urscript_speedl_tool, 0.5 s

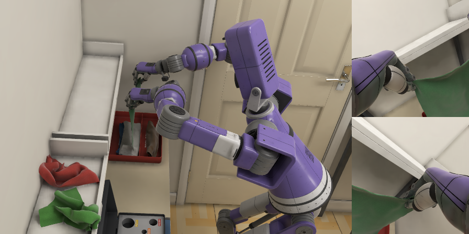R -84 1022 1640, -34 92 19, -89 -38 26, 0, tips 14 40 125, 24 49 125, 5 50 127, -10 43 56. L -92 1017 1441, -36 91 22, 92 39 -9, 0, tips 14 -41 125, 25 -48 125, 6 -49 126, -10 -43 56. Base. Camera 1305, 6 59 80, 100 -9 0

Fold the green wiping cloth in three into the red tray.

speedl(in_tool([-0.013, -0.026, -0.037, 0.13, -0.03, 0.06]), a=5) # right
rq_move(255) # right
set_thumb([0.000, 0.000, 0.000]) # right
set_index([0.000, 0.000, 0.000]) # right
set_middle([0.000, 0.000, 0.000]) # right
set_ring([0.000, 0.000, 0.000]) # right
speedl(in_tool([0.012, 0.016, -0.045, -0.12, 0.03, -0.02]), a=5) # left
rq_move(255) # left
set_thumb([0.000, 0.000, 0.000]) # left
set_index([0.000, 0.000, 0.000]) # left
set_middle([0.000, 0.000, 0.000]) # left
set_ring([0.000, 0.000, 0.000]) # left
set_base([0.000, 0.000, 0.000])
